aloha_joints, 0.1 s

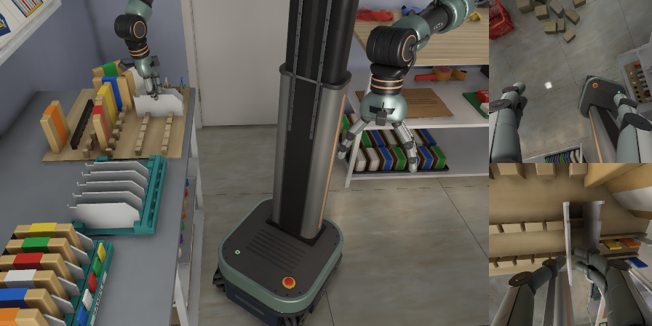R joints -42 46 97 46 -63 146, 140 -452 100, -17 4 -98, -77 -63 11, 12, tips 0 -15 145, 12 14 147, -12 14 146. L joints -49 17 136 0 -79 116, 203 308 222, 16 16 -97, 21 -97 -12, 126, tips 0 75 145, 12 -74 147, -12 -74 147. Torso joints 935. Base. Camera 881 442 741, -62 -44 -65, -58 82 0
[-0.853, 0.305, 2.379, 0.008, -1.386, 2.019, 1.00, 0.000, 0.075, 0.145, 0.012, -0.074, 0.147, -0.012, -0.074, 0.147, -0.737, 0.804, 1.694, 0.803, -1.092, 2.543, 0.10, 0.000, -0.015, 0.145, 0.012, 0.014, 0.147, -0.012, 0.014, 0.146, 0.935, 0.000, 0.000, 0.000]

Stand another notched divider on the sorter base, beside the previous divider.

[-0.852, 0.304, 2.379, 0.007, -1.386, 2.018, 1.00, 0.000, 0.075, 0.145, 0.012, -0.074, 0.147, -0.012, -0.074, 0.147, -0.719, 0.776, 1.669, 0.785, -1.095, 2.520, 0.09, 0.000, -0.015, 0.145, 0.012, 0.014, 0.147, -0.012, 0.014, 0.146, 0.935, 0.000, 0.000, 0.000]
